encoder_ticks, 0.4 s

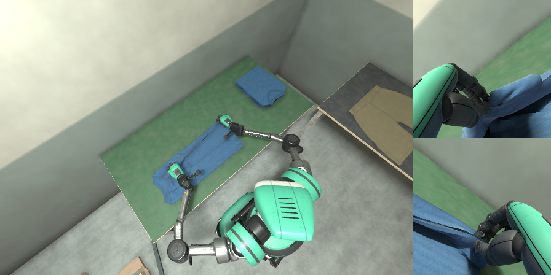R joints 66 47 -69 83 11 -36 66, 722 -249 48, 49 -1 -87, 87 0 49, 1, tips 16 43 122, 21 60 126, 4 59 126, -12 53 121, -28 55 109. L joints 93 60 -99 108 13 -48 85, 642 222 104, 48 1 -88, -88 1 -48, 0, tips 15 -46 122, 20 -59 126, 4 -55 124, -12 -51 122, -28 -53 109. Torso joints 211. Base. Camera 195 259 1366, 34 -24 -91, -65 -76 -4
2804,2581,1266,2987,2169,1640,2804,1,16,43,122,21,60,126,4,59,126,-12,53,121,-28,55,109,3103,2730,924,3280,2199,1498,3010,0,15,-46,122,20,-59,126,4,-55,124,-12,-51,122,-28,-53,109,211,0,0,2048

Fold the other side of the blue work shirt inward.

2745,2593,1302,3021,2049,1648,2882,0,18,62,114,20,45,120,4,51,122,-12,52,121,-28,54,109,3021,2779,927,3365,2031,1459,3114,0,18,-63,114,20,-42,120,4,-50,122,-12,-51,122,-27,-53,109,211,0,0,2048
